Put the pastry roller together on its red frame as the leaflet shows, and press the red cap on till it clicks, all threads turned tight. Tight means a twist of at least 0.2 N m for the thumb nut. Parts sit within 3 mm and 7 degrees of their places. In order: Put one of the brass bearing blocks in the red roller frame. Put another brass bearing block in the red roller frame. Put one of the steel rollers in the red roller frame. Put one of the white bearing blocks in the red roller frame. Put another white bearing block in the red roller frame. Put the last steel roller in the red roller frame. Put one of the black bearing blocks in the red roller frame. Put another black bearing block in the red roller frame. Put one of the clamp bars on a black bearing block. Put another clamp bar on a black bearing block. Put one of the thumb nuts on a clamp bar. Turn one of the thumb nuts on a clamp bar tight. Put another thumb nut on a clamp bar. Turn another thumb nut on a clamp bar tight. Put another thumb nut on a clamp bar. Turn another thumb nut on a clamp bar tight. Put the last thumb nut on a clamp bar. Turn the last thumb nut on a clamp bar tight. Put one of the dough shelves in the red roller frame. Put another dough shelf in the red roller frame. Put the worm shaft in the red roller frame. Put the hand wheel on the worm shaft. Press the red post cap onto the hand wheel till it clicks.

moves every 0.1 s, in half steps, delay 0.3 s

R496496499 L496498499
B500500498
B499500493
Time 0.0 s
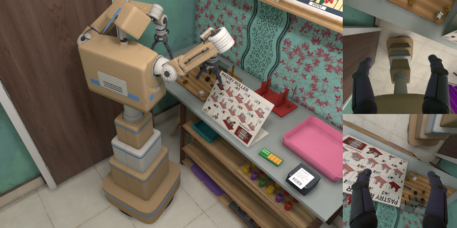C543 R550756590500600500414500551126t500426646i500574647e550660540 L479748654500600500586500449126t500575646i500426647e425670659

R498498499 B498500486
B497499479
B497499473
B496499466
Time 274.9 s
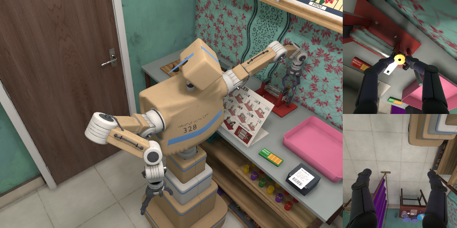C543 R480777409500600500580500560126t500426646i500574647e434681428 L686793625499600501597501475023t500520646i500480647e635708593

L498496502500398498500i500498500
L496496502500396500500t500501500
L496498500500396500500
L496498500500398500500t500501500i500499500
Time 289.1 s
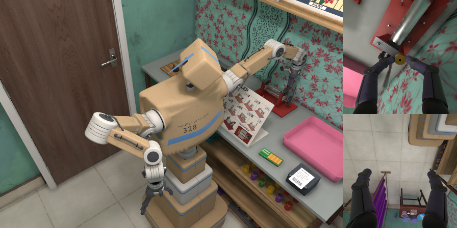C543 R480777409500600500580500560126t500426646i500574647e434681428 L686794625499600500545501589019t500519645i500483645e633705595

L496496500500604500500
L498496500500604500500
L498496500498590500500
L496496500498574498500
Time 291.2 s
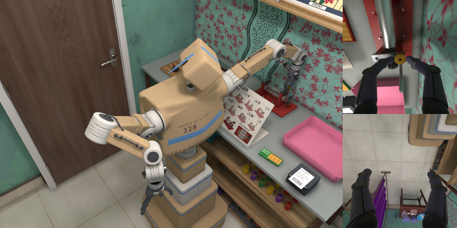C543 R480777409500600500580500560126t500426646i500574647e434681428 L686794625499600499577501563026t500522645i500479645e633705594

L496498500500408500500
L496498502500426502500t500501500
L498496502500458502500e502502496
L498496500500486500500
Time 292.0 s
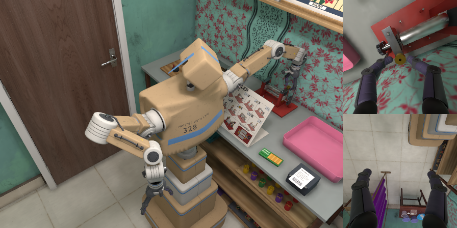C543 R480777409500600500580500560126t500426646i500574647e434681428 L686794625500600499475501597031t500524646i500476646e633706596

L498496500500534500500t500496500i500504500
L498496500500560500500t500499500i500501500
L498496500500584500500t500492497i500511496
L496498500500598500500t500479491i500529486
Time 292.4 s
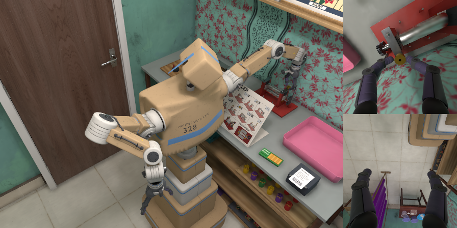C543 R480777409500600500580500560126t500426646i500574647e434681428 L686794625500600499479501598026t500521646i500479646e633706596

L496498500500602498500t500468483i500543473
L496496500500604498500t500468482i500543472
L498496500500604500500t500467482i500543472
L498496500500602500500t500468482i500542473
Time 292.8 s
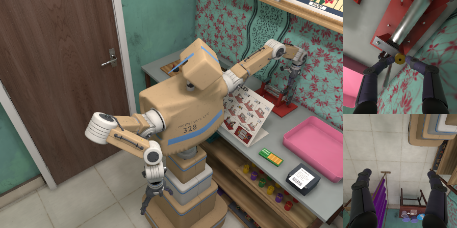C543 R480777409500600500580500560126t500426646i500574647e434681428 L686794625499600499536501593020t500519645i500483645e633706595

L498496500498604500500t500469483
L496496500498604500500i500541474
L496496500500592500500t500470484i500541475
L498496500500574500500
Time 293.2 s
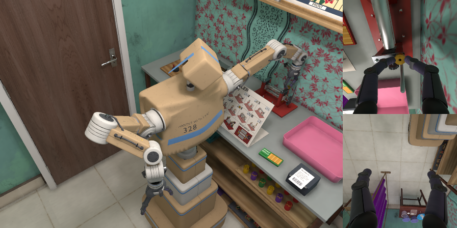C543 R480777409500600500580500560126t500426646i500574647e434681428 L686794625499600500591501542018t500518645i500483645e634706593

L498496500500544500500
L496496500498516500500t500472485i500540476
Lt500473486i500539477
hold
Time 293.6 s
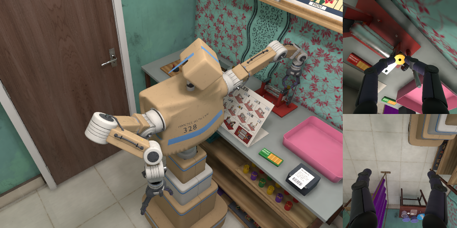C543 R480777409500600500580500560126t500426646i500574647e434681428 L686794625499600501597501476018t500517645i500483645e635707592

Lt500479491i500530485
L496496500500496498500t500493497i500511496
L496496500500490498500t500501500i500499500
L498496500500466500500t500503500i500497500
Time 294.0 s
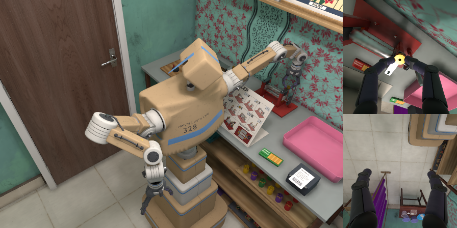C543 R480777409500600500580500560126t500426646i500574647e434681428 L686794625499600500595501469018t500518645i500483645e635708593

L498496500500440500500
L498496500500416500500
L498496500500404500500
L496496500500398500500
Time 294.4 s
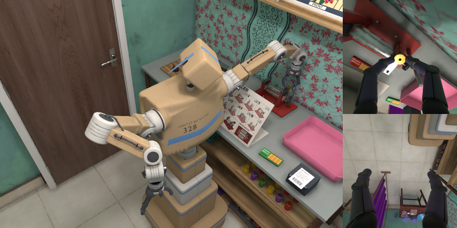C543 R480777409500600500580500560126t500426646i500574647e434681428 L686794625499600500599501487025t500521645i500479646e635707593

L496496502502394500500t500501500i500499500
L496496502502394500500t500502501i500498501
L498496500500396500500
L498496500500398500500t500501500
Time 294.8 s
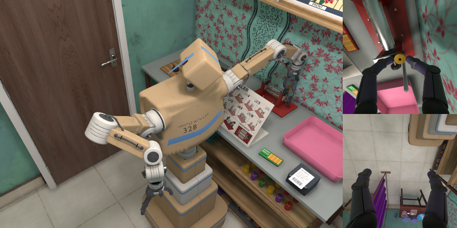C543 R480777409500600500580500560126t500426646i500574647e434681428 L686794625499600499589501546026t500521645i500479645e634706594

L498498500500400500500i500499500
L496498500500410500500t500501500i500499500
L496496502500424500500
L496496502500456500500i500499500
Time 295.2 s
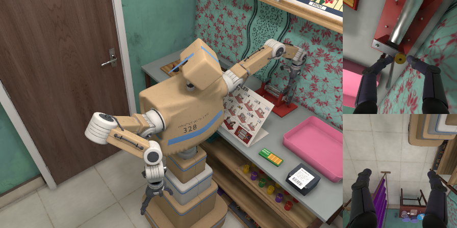C543 R480777409500600500580500560126t500426646i500574647e434681428 L686794625500600499521501598029t500523646i500478646e633706596

hold
hold
hold
Lt500496500i500504500
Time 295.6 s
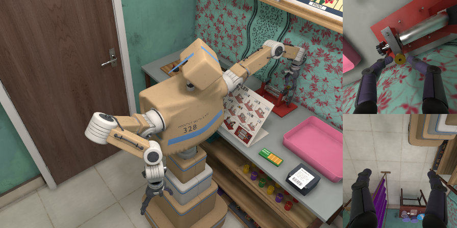C543 R480777409500600500580500560126t500426646i500574647e434681428 L686794625500600499476501597031t500524646i500477646e632707597

L498496500500508500500
L498496500500534500500t500496500i500504500
L496496500500562500500t500499500i500501500
L496496500500584500500t500491497i500512496
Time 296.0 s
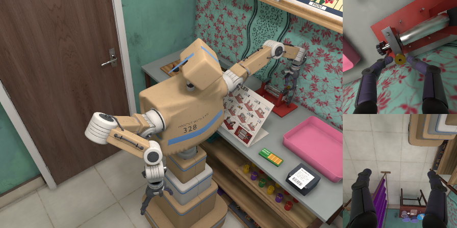C543 R480777409500600500580500560126t500426646i500574647e434681428 L686794625500600499477501597028t500522646i500478646e633707597

L498496500500596500500t500478490i500530485
L498496500500602500500t500467482i500543472
L498496500500604498500
L498496500500604498500t500469483i500542473
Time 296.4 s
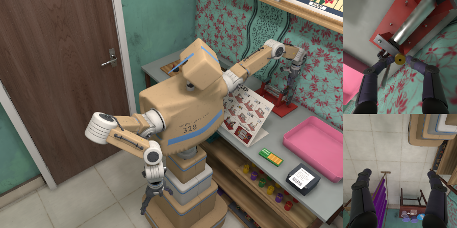C543 R480777409500600500580500560126t500426646i500574647e434681428 L686794625499600499534501594020t500519645i500483645e633706595

L496494500500602500500t500470484i500541474
L498494500500602500500
L498494500498602500500
L496494498498590500500e508516495
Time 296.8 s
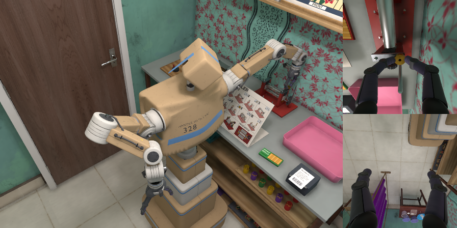C543 R480777409500600500580500560126t500426646i500574647e434681428 L686794625499600500590501544018t500518645i500483645e634705594

L496494498500574498500t500471485i500540475
L496494498500542500500t500472485i500540476
L496494498498514500500t500474487i500537479
Li500538478
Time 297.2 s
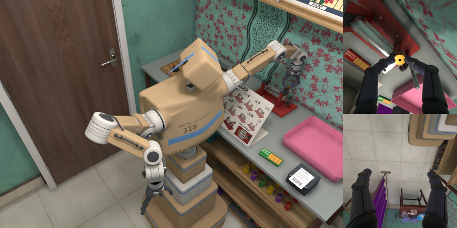C543 R480777409500600500580500560126t500426646i500574647e434681428 L686794625499600501598501478018t500518645i500483645e636707592

Lt500472486i500539477
Lt500479490i500531484
L496496500500496500500t500493497i500511496
L496496500500490500500t500501500i500499500
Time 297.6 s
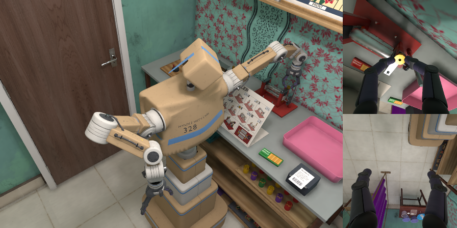C543 R480777409500600500580500560126t500426646i500574647e434681428 L686794625499600500596501472018t500518645i500483645e636708593

L496496500500466500500t500503500i500497500
L498496500500438500500
L498496500500416498500
L498496500500404498500
L496496500500398500500
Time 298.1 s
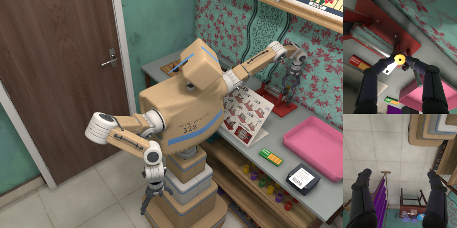C543 R480777409500600500580500560126t500426646i500574647e434681428 L686794625499600500598501483024t500521645i500480646e635708593

L496496502500398500500i500499500
L498498500500398500500t500501500
L498496500500396500500
L496496502500398500500
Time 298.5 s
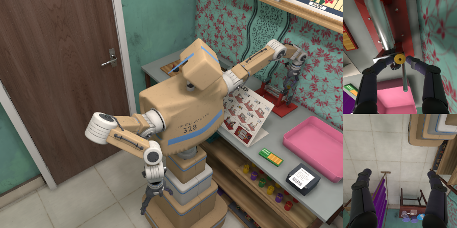C543 R480777409500600500580500560126t500426646i500574647e434681428 L686794625499600499582501557026t500521645i500479645e634705594

L496496502500400500500t500501501i500499501
L496498500500412502500i500498501
L496498500500428502500t500502501
L498496500502458500500
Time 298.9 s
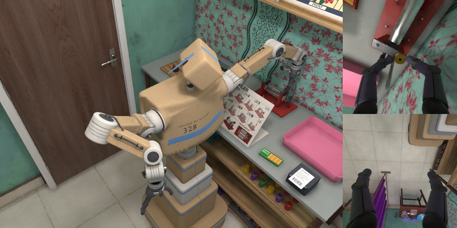C543 R480777409500600500580500560126t500426646i500574647e434681428 L686794625500600499519501598027t500522645i500479646e633705596

L498496500502484500500i500499500
L496496500500498500500
hold
hold
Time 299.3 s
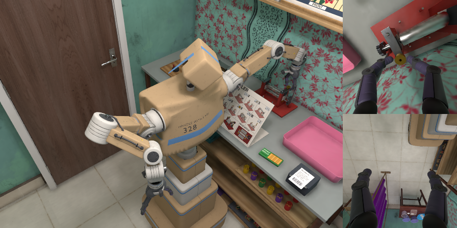C543 R480777409500600500580500560126t500426646i500574647e434681428 L686794625500600499476501597031t500524646i500477646e633706596

L498496502500504500500t500495500i500505500
L498496502500510500500
L496496500500534500500t500495500
L496496500500560500500t500497499i500504499
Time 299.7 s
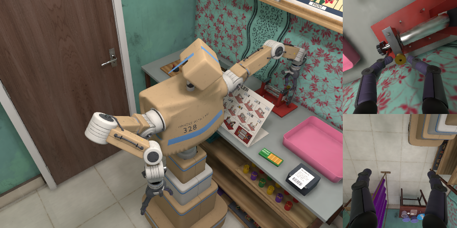C543 R480777409500600500580500560126t500426646i500574647e434681428 L686794625500600499475501597032t500524646i500476646e633706596

L498496500500584500500t500485494i500521491
L498498500500600498500t500474487i500535480
L498496500500606498500t500473486i500537478
L498496500500604500500t500473486i500537479
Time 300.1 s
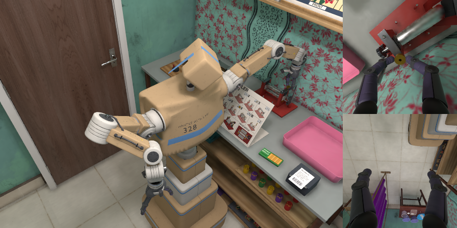C543 R480777409500600500580500560126t500426646i500574647e434681428 L686794625499600499499501600024t500521646i500480647e633706596

L498494500500606500500t500472486i500538478
L498494498498606500500t500471485i500539477
L498494498498604500500i500540476
L496494500500602500500
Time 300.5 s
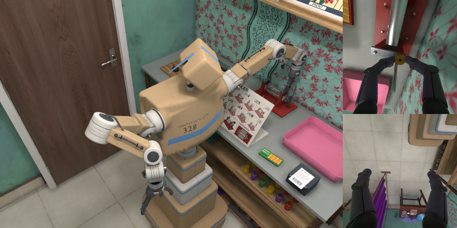C543 R480777409500600500580500560126t500426646i500574647e434681428 L686794625499600500575501566019t500518645i500483645e634706594

L496494500500592498500
L496494498500576498500t500472486i500539477
L496494498498544500500
L496494500498514500500
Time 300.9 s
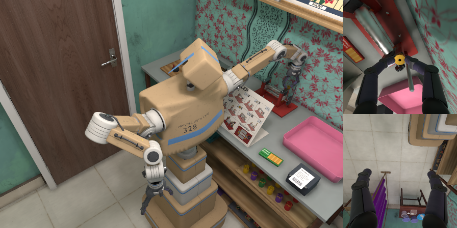C543 R480777409500600500580500560126t500426646i500574647e434681428 L686794625499600501600501496019t500518645i500483645e635706593

hold
Lt500473486i500538478
Lt500481492i500528487
L496494500500498500500t500493498i500510497
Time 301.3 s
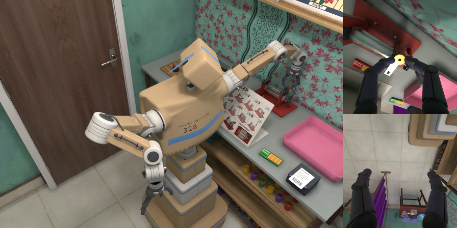C543 R480777409500600500580500560126t500426646i500574647e434681428 L686794625499600500595501469019t500518645i500483645e635707593

L496494500500490500500t500501500i500499500
L498496500500466500500t500503500i500497500
L498496500500438500500
L496498500500416500500
L496498500500402500500
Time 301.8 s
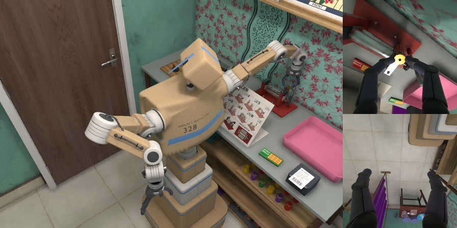C543 R480777409500600500580500560126t500426646i500574647e434681428 L686794625499600500597501475022t500520646i500481646e635707593

L498496502502398500500
L498496502502394500500
L496496500500396500500i500499500
L496496500500398500500t500501500i500498500
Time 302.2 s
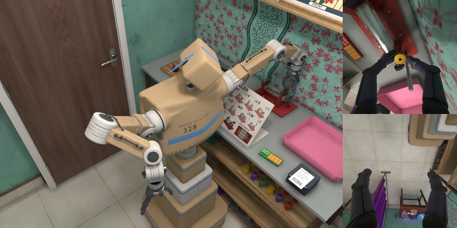C543 R480777409500600500580500560126t500426646i500574647e434681428 L686794625499600499592501538026t500522645i500479646e634706594

L496496500500398500500t500502501i500498501
L496498500500398500500t500502500
L498498500500408500500
L498496502500426500500t500501500i500499500e502502498
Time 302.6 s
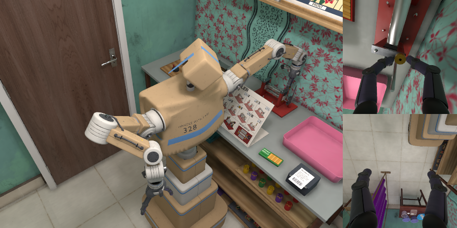C543 R480777409500600500580500560126t500426646i500574647e434681428 L686794625500600499539501592028t500522645i500478646e633706596

L496496502502456500500
hold
hold
L498496500
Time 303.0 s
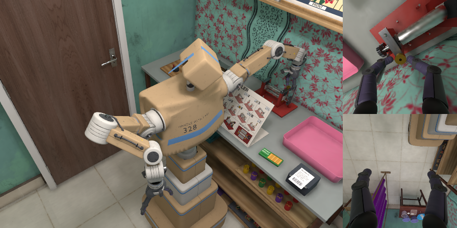C543 R480777409500600500580500560126t500426646i500574647e434681428 L686794625500600499482501598031t500524646i500477646e633706597

Lt500495500i500504500
L498496500498502500500
L496496500498510500500t500495500i500504500
L496496500500534500500t500497499i500504499
L498496500500560500500t500484494i500522491
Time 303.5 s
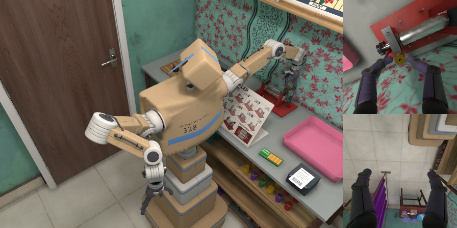C543 R480777409500600500580500560126t500426646i500574647e434681428 L686794625500600499476501597028t500522646i500478646e633706596

L498498500500584500500t500472486i500538479
L498498500500598500500t500468482i500542473
L498496500500604498500t500471484i500539476
L498496500500606498500t500471485i500538477
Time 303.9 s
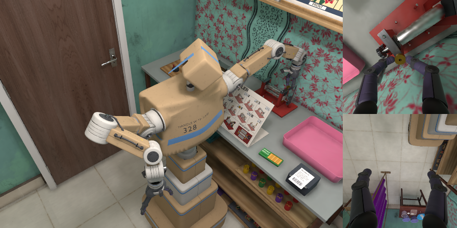C543 R480777409500600500580500560126t500426646i500574647e434681428 L686794625499600499508501600020t500519645i500483645e633706595

L498496500500604500500t500472486i500538478
L498496500500604500500t500473486
L498496498498604500500t500473487i500537479
L496496498498604500500
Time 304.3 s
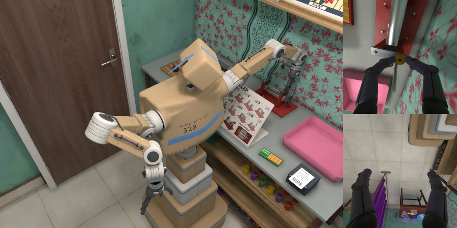C543 R480777409500600500580500560126t500426646i500574647e434681428 L686794625499600500568501573018t500518645i500483645e634706594

L496496500500590498500
L496496500500574498500
L496496498500542500500t500475488i500536480
L498496498500516500500i500535481
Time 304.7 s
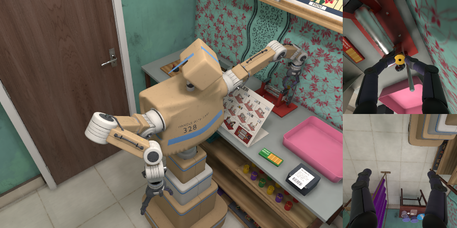C543 R480777409500600500580500560126t500426646i500574647e434681428 L686794625499600500600501495018t500518645i500483645e635707593

hold
Lt500476488i500534481
Lt500481492i500527487
L496496500498496500500t500494498i500510497
